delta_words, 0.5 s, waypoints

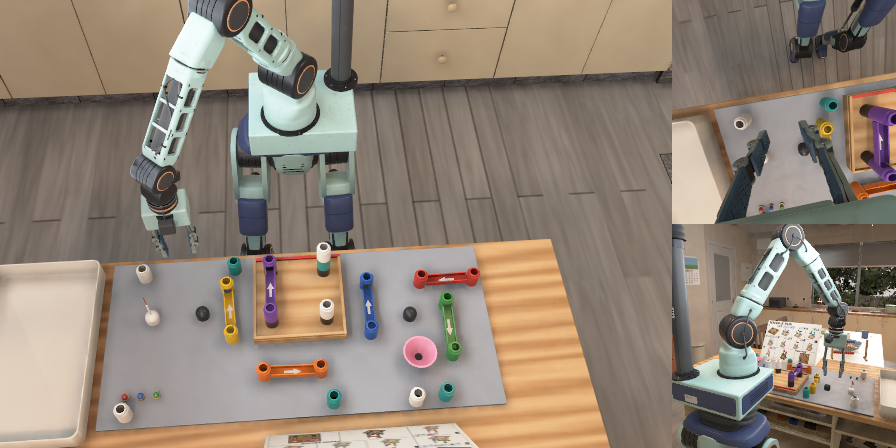R -347 1385 848, 0 100 0, 99 0 17, 53. Base. Camera 1541, 1 83 55, 100 -1 0

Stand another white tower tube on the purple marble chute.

R left 107 down 77 near 2 tipaway 0 B500500500
